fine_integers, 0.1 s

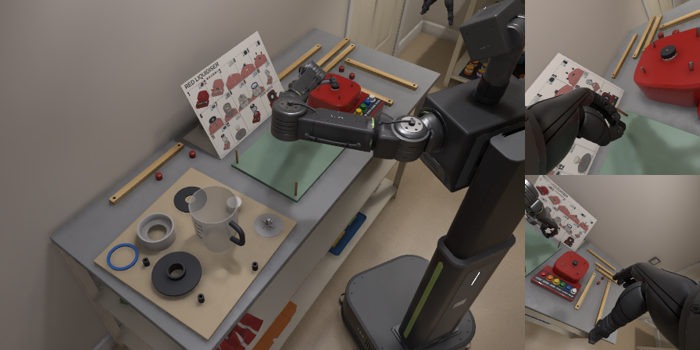R 449 -154 1286, 0 0 -100, 94 35 0, 81, tips 13 -10 103, 18 89 104, 3 90 105, -11 90 102, -24 88 86. L 570 248 995, -1 0 -100, -100 6 1, 11, tips 13 -28 104, 20 -51 106, 6 -52 105, -8 -36 47, -18 -35 42. Base. Camera -583 884 2051, 62 -26 -74, -40 -92 -1
44911,-15387,128574,17939,25782,-9,8060,1254,-1042,10327,1775,8905,10425,331,8966,10526,-1055,8996,10216,-2368,8787,8574,57027,24808,99492,21497,-22880,-116,1067,1317,-2816,10375,1957,-5125,10560,554,-5160,10495,-818,-3577,4693,-1836,-3540,4244,0,0,0

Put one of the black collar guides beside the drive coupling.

44912,-15386,128569,17946,25800,2,8060,1252,-1034,10329,1776,8898,10428,330,8961,10529,-1056,8989,10218,-2367,8783,8577,61218,18601,100654,21623,-22804,-2,0,1378,-3694,10162,1858,-4618,10312,542,-4823,10296,-830,-3518,4758,-1796,-3502,4270,-3,-1,1
